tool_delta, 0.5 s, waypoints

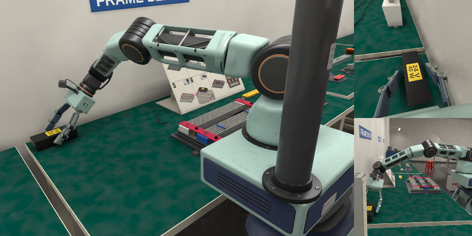R -466 464 901, -63 70 -34, -63 -20 75, 80. Base. Camera 1302, -2 43 90, 100 5 0

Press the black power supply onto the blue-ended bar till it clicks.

R533509467500500500500
